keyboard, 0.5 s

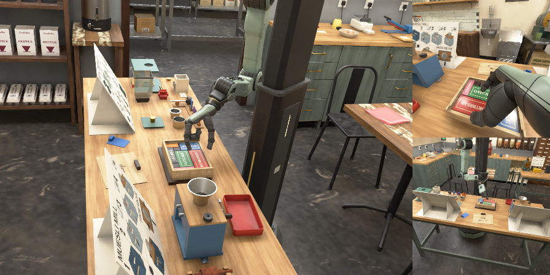R 59 790 1290, 14 83 -55, -97 0 -26, 39, tips 19 16 149, 20 96 150, 8 52 90, -13 48 79. Base. Camera 883, 5 50 86, 99 -11 0

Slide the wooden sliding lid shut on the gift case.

> z76 thumb 1 -27 -2 index 9 25 -1 middle 1 69 56
